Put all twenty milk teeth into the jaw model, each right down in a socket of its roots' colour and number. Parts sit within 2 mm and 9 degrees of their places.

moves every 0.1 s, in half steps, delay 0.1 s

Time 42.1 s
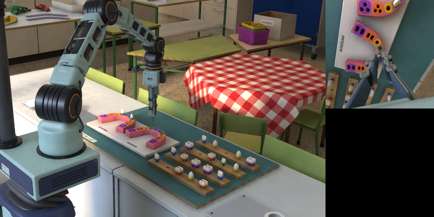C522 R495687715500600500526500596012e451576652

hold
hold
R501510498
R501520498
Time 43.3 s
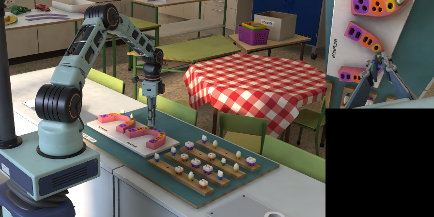C522 R495698716500600500526500597012e452581656

R500506500
hold
hold
R500502500500500500510
hold
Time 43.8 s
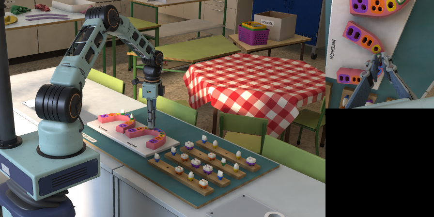C522 R495700716500600500526500597012e452582656

hold
hold
hold
hold
R500484500
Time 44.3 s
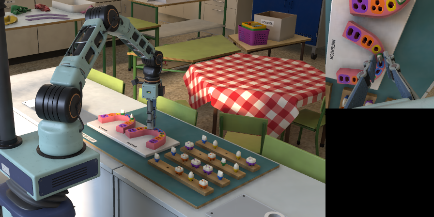C522 R495700716500600500526500597022e452582656

R504468495500500500505
R523460477500504500500
R544462456500510500500
R563476438500514500500
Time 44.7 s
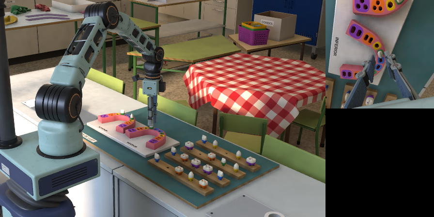C522 R497695714500600500527500596027e453579654

R571492428500518500500
R575500426499520502500e531492476
R575500426500518500500
R575500426498518499500
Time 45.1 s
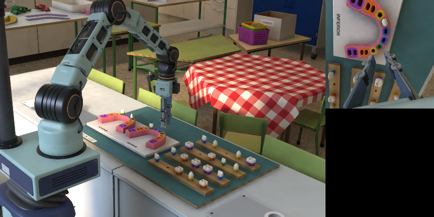C522 R511692699500600500539500592027e459574647

R576500425498520499500
R576500425500520500500
R576500425500520500500e537504478
R575500426498520499500e536508483
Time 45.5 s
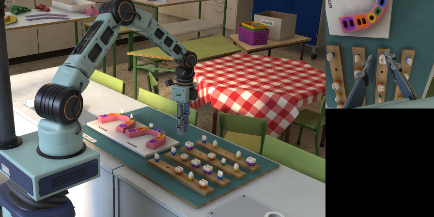C522 R528692683500600500552500585027e467573641

R574500428498520499500e539510479
R575500426500520500500e541512476
R573500425500518500500
R572502427500518500500
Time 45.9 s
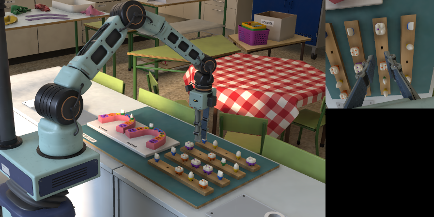C522 R542692669500600500563500578027e476576637

R570504430500518500500
R560512443498516499500
R546522457498510499500
R526524477
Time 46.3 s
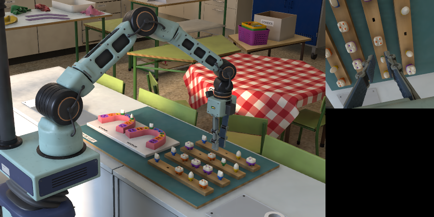C522 R557692653499600500573500568027e486580631

R509520489501502498500
R502510497
R501504498
hold
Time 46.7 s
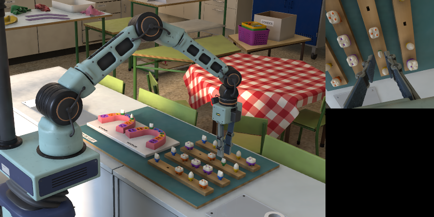C522 R562697648500600500575500566027e489583630

hold
R499516502
R500530503
R502532501e506520512
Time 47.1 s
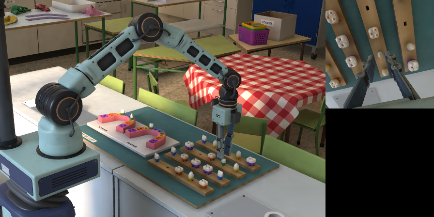C522 R562698648500600500575500566027e489583630

R502524501
R500516500
R500510500500500500481
hold
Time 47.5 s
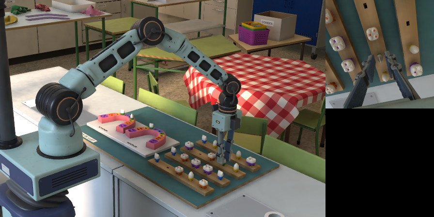C522 R562704648500600500576500566027e491587632

R500502500
hold
hold
hold
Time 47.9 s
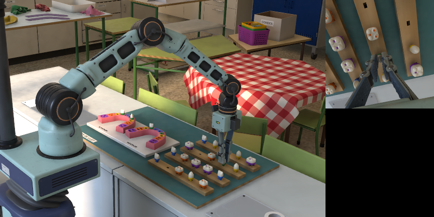C522 R562705648500600500576500566012e491587632

hold
R500486500
R499466502
R495436506500506500500
R486418515500512500500
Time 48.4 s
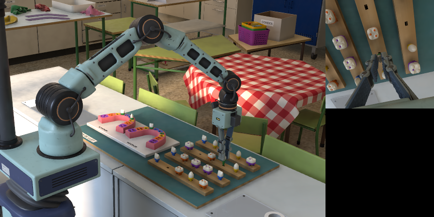C522 R562699649500600500576500565012e490585631

R463424535499516502500
R444448553499520502500
R430474567498522499500
R424492572500522500500e442482539
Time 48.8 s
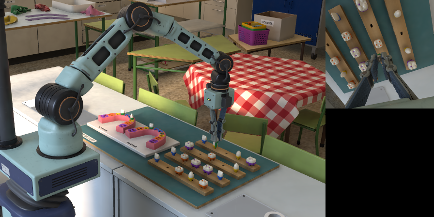C522 R553685657500600500584500554012e481576632

R422500574500522500500
R422502574499522502500
R424500572499522502500
R425500574502522501500
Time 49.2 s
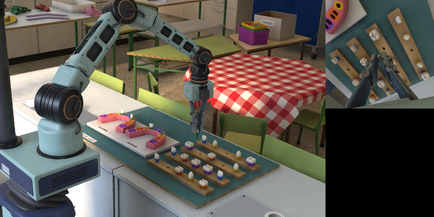C522 R536685673500600499592500540012e468573640

R424500575502522501500
R424500572500522500500e447502530
R424500572500522500500e445506531
R428500570502520501500e451508528
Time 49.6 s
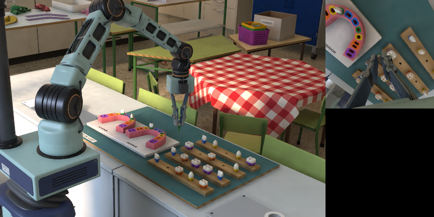C522 R520685689500600499597500524012e457572647

R438504561502516501500e462510523
R449508549500512500500e471510518
R467510533
R482510517
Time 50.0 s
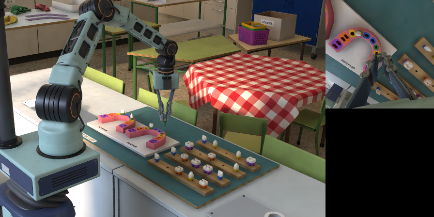C522 R507686702500600499599500513012e448575652

R494508505502500501500
hold
hold
hold
R500510500
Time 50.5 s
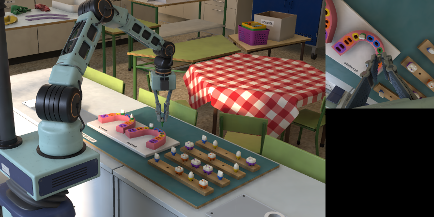C522 R506687703499600500599501512012e448575653

R499520502
R499530502
R500532500
R501530498
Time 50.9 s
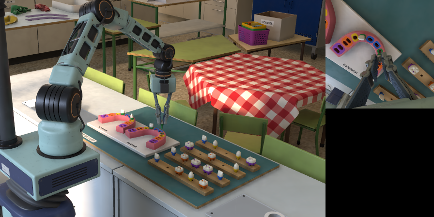C522 R505691703499600500599501512012e448577654

R500526500
R500524500
R500522500
R500518500
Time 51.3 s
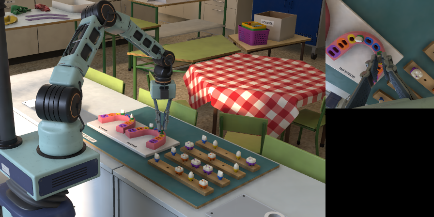C522 R506697703499600500599501513012e450580656

R500514500
hold
hold
R498502499500500500510
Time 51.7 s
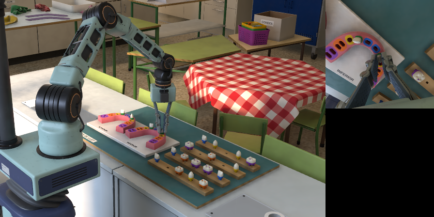C522 R506700703500600500599500513012e450581656

hold
hold
hold
hold
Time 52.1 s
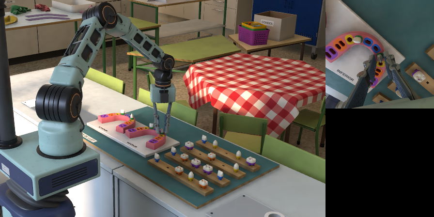C522 R505700703500600500599500513022e450581656

hold
R502486501
R501472498500500500507
R506462479500492500500
R513464457498480499500
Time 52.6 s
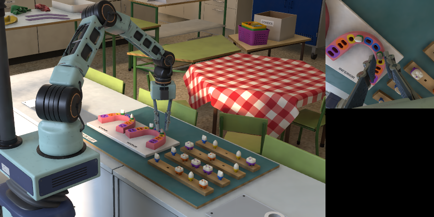C522 R506696703500600500599500513027e450580655

R521474440500472500500e506464469
R521490433500468500500
R524498430500466500500
R524500427499466502500
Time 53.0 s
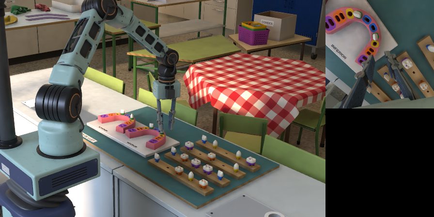C522 R510692690500600500594500534029e451572649

R524500427499466502500
R524504430498466499500
R519512439498468499500
R515520451499474502500
